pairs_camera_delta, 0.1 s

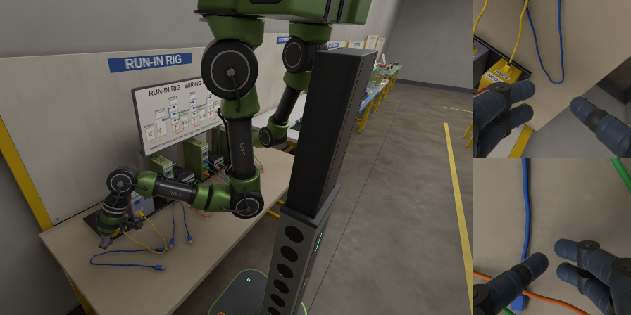R 51 62 1481, -4 87 50, -99 -9 8, 5, tips 0 -12 145, 12 11 146, -12 11 146. L -390 245 740, -32 62 72, -20 70 -69, 30, tips 0 24 145, 12 -23 146, -12 -23 147. Base. Camera 843, 5 -87 -50

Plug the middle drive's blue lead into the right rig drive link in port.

R: position x=+0 y=+4 z=+2 grip=+1 thumb thumb_x=+0 thumb_y=+0 thumb_z=+0 index index_x=+0 index_y=+1 index_z=+0 middle middle_x=+0 middle_y=+1 middle_z=+0 | L: position x=+0 y=+0 z=+0 grip=-1 thumb thumb_x=+0 thumb_y=-1 thumb_z=+0 index index_x=+0 index_y=+0 index_z=+0 middle middle_x=+0 middle_y=+1 middle_z=+0 | base forward=+0 left=+0 turn_left=+0.0
